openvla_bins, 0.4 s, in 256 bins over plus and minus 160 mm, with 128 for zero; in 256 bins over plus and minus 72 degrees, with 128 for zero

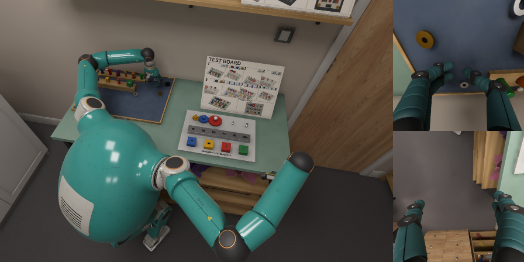R 287 234 858, -6 60 80, 17 -78 60, 126, tips 0 -75 146, 12 74 147, -12 74 147. L -261 -295 1431, -1 46 89, -96 -25 12, 17, tips 0 18 145, 12 -16 147, -12 -16 146. Base. Camera 1824, 5 -60 -80

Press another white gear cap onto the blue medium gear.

128 128 128 128 128 128 255 128 128 128 128 128 128 128 128 128 93 81 115 131 123 117 51 128 128 128 128 128 128 128 128 128 128 128 128
